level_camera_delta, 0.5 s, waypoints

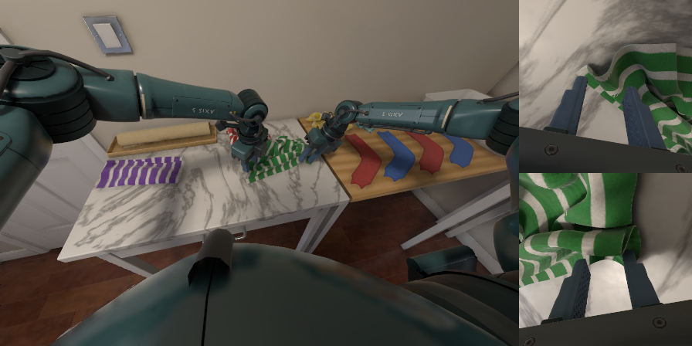R 175 445 462, -38 92 5, 91 36 21, 33. L -30 397 388, -5 99 15, 56 -10 82, 37. Base. Head -11 49. Camera 1309, 0 75 66, 100 0 0

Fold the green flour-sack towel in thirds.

R500503499500500500501 L499494496503538508500 B500500500
